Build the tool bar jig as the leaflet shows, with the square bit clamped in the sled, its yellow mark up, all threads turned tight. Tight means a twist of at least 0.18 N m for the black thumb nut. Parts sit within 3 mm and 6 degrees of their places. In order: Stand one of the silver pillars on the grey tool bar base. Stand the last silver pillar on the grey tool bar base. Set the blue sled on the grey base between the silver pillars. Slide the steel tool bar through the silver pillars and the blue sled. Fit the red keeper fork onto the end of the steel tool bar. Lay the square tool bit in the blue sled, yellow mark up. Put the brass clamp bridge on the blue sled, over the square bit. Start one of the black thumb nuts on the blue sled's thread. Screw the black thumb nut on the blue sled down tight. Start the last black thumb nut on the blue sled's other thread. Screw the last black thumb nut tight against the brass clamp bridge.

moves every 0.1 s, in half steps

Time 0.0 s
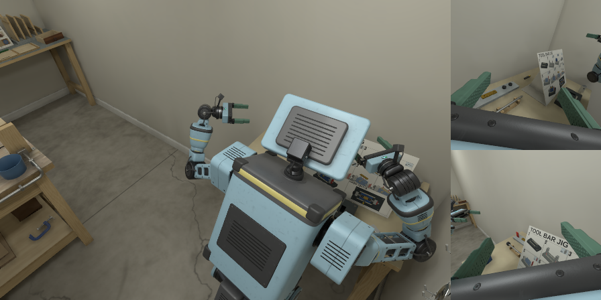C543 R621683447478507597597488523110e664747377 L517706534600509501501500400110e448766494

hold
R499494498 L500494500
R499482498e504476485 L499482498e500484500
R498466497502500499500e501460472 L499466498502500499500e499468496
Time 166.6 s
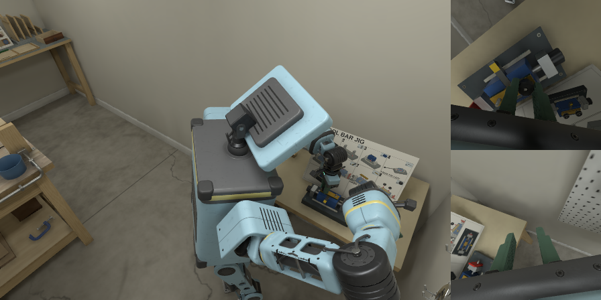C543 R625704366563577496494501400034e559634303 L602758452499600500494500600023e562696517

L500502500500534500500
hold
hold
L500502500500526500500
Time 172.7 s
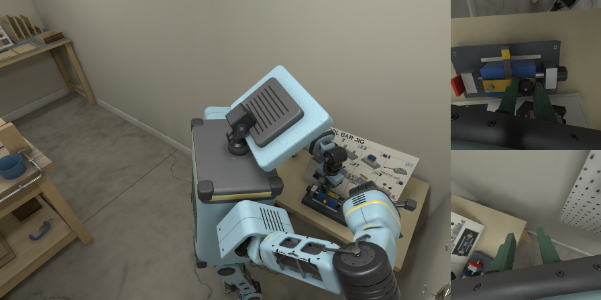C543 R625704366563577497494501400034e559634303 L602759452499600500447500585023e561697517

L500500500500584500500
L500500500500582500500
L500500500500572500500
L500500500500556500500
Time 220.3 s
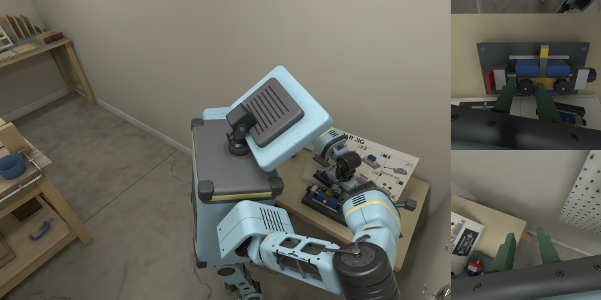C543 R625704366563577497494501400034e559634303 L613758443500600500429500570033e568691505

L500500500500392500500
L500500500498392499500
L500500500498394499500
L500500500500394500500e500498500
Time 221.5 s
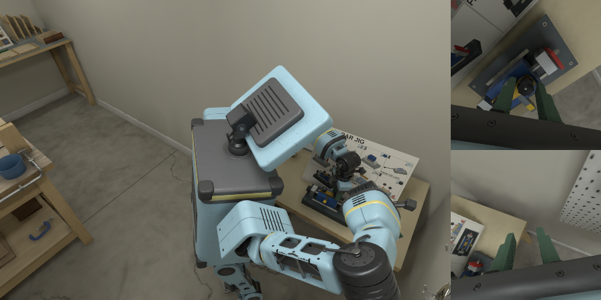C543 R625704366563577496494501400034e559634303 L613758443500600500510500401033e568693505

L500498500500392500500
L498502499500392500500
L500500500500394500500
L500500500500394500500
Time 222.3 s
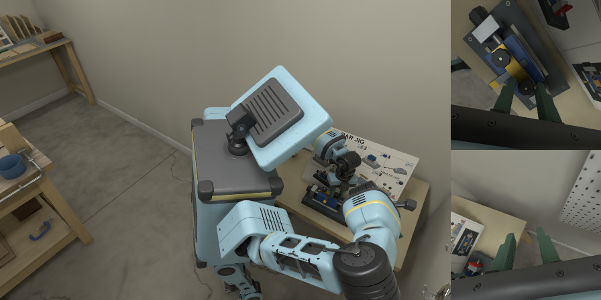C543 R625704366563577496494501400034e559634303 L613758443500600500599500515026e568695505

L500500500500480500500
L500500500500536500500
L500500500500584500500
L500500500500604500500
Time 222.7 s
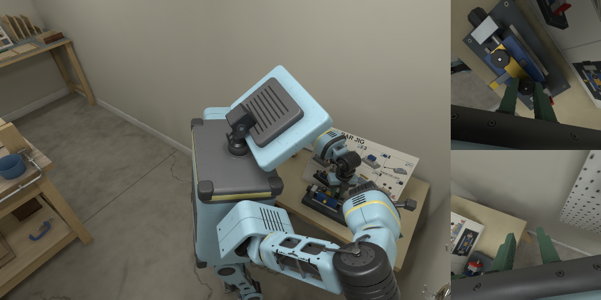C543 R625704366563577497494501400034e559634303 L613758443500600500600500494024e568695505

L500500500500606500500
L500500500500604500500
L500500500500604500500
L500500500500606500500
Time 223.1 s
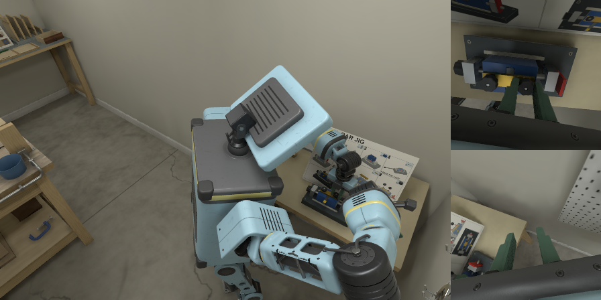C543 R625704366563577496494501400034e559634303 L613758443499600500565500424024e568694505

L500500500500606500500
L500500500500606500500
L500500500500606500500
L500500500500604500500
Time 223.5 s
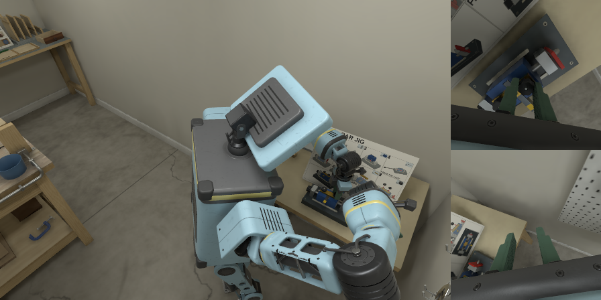C543 R625704366563577496494501400034e559634303 L613758443499600500490500401024e568693505

L500500500498604499500
L500500500498606499500
L500500500500606500500e502490499
L500500500500606500500
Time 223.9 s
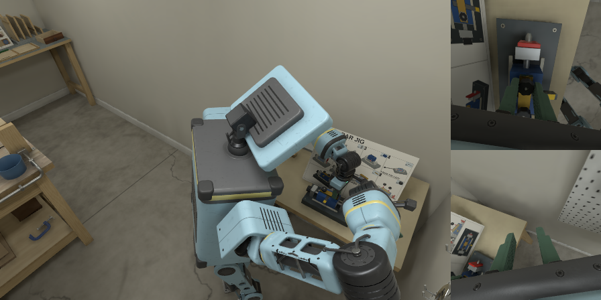C543 R625704366563577496494501400034e559634303 L613758443500600500422500438024e568692505

L500500500500606500500
L500500500500604500500
L500500500500604500500
L500500500500606500500
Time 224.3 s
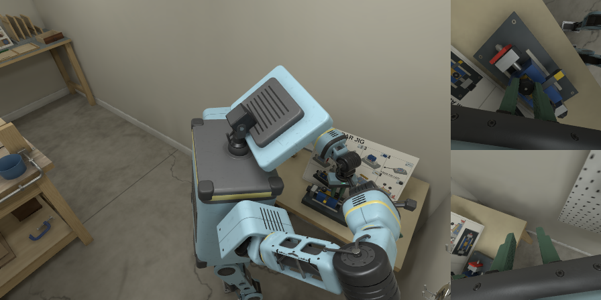C543 R625704366563577496494501400034e559634303 L613758443500600500401500513023e568691505

L500500500500606500500
L500500500500606500500
L500500500500608500500
L498500499500608500500
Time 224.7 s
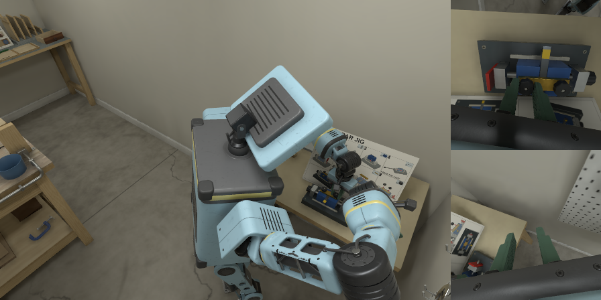C543 R625704366563577496494501400034e559634303 L613758443500600500440500580023e568691505

L498500499500604500500
L498500499499584502500
L500500500499562502500
L500500500500536500500
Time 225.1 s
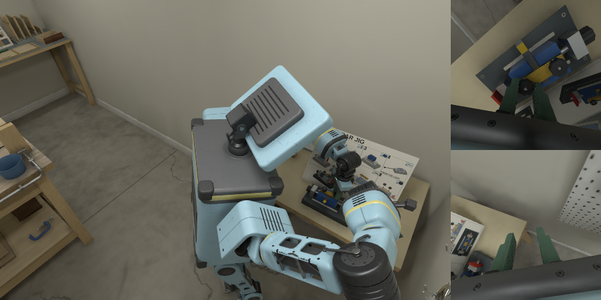C543 R625704366563577497494501400034e559634303 L613758443499600500498500600023e568691505

hold
hold
L500500500500520500500
L500500500500536500500
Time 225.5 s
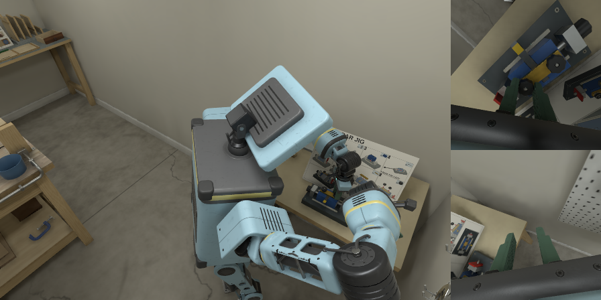C543 R625704366563577496494501400034e559634303 L613758443500600500508500600024e568691505

L500500500500540500500
L500500500500538500500
L500500500500524500500
L500500500500510500500
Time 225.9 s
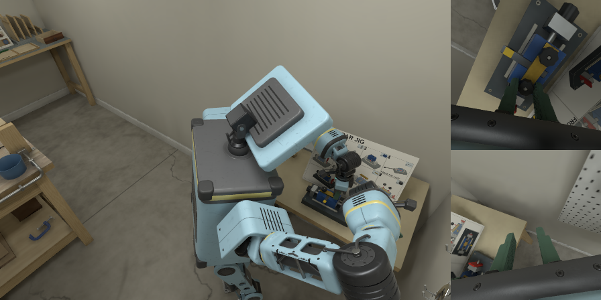C543 R625704366563577496494501400034e559634303 L613758443500600500532500595025e568690505

hold
hold
L500500500500500500512
L500498500
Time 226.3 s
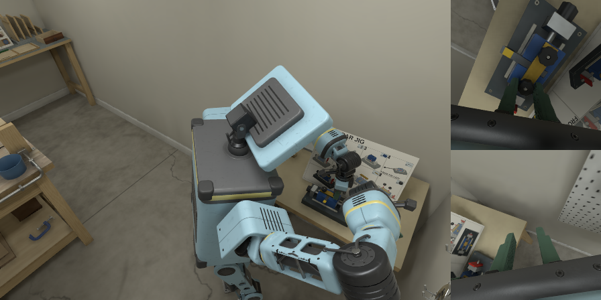C543 R625704366563577496494501400034e559634303 L613758443500600500533500594033e568690505

L499486502
L498472501499500498500
L484460506496500491500e490470526
L468450509496500484540
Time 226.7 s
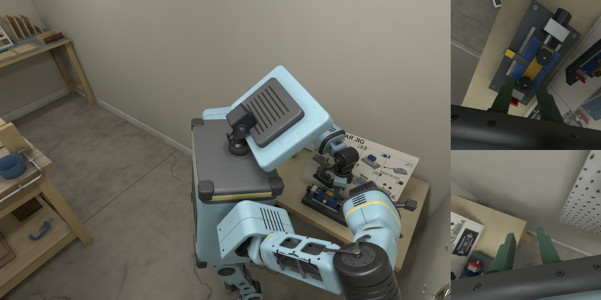C543 R625704366563577497494501400034e559634303 L610751444505600498533500594043e567687508

L457442512495500476540
L450438513492500471530
L450440513491500472500
L458450509493502475500
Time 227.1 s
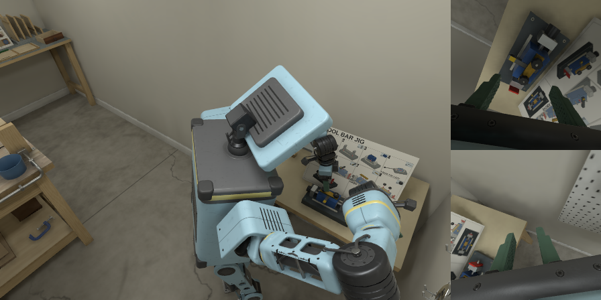C543 R625704366563577497494501400034e559634303 L600738447526596493533498594080e560679521

L469464506495502482500
L480476505498500491500
L487486502499500496500
L493492502
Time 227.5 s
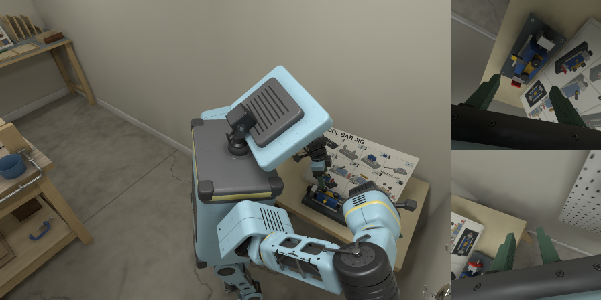C543 R625704366563577497494501400034e559634303 L596733447533594491534497594080e556677526

hold
hold
L500500500500498500500
hold
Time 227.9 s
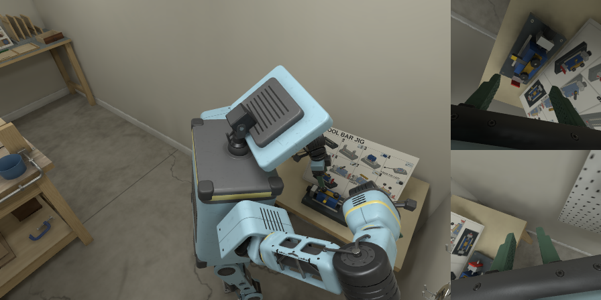C543 R625704366563577496494501400034e559634303 L596733448533594491533497594080e556677526

hold
hold
hold
hold
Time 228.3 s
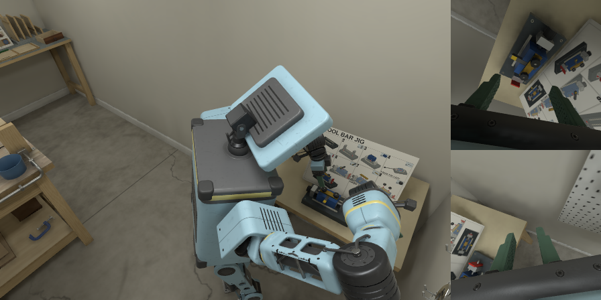C543 R625704366563577496494501400034e559634303 L596733448533594492533497594080e556676526

hold
hold
hold
hold
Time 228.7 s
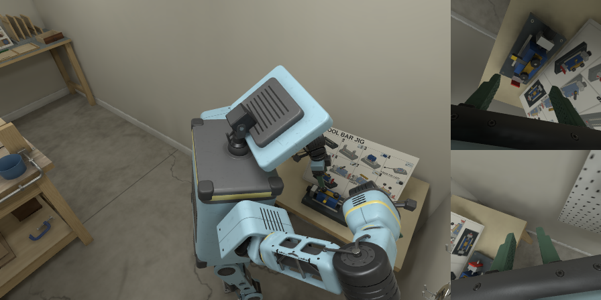C543 R625704366563577496494501400034e559634303 L596733447533594492533497594080e556676526

done
